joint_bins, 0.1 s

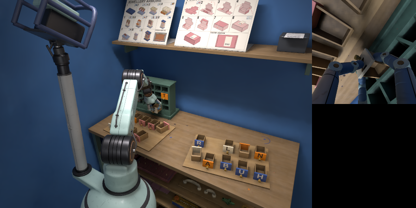R joints -28 51 66 -17 41 37, 643 298 104, 34 0 -94, 94 3 34, 35, tips 0 -9 141, 31 13 146, -31 12 146. Torso joints 307. Base. Camera -458 -532 871, 71 52 -47, 56 -82 -6

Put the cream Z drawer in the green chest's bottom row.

129 132 119 130 132 125 36 128 128 128 128 128 128 128 128 128 128 128 128 128
